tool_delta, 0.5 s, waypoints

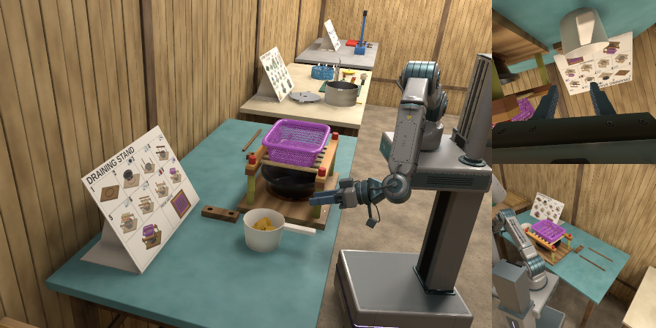R 227 606 1058, -89 34 29, -37 -18 -91, 49. Base. Camera 771, 2 43 90, 100 -4 0

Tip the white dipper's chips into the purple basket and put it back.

R555530514498484478500 B500500500
